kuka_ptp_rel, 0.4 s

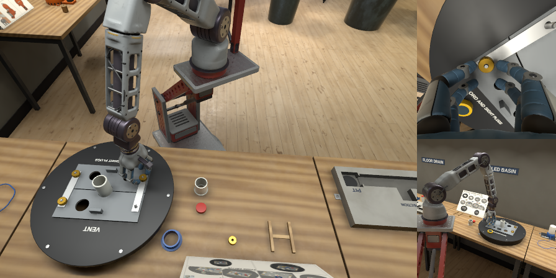R joints 60 51 107 0 21 6, 443 -460 92, 0 0 -100, 40 -92 0, 32, tips 19 -24 147, 18 24 146, -18 24 146, -18 -24 146. Torso joints 564. Base. Camera 968 -509 836, -55 36 -75, 52 85 3

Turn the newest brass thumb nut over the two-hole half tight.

PTP_REL {A1 -0.67, A2 1.12, A3 -2.55, A4 0.29, A5 1.39, A6 -50.23}
GRIP(31.5)
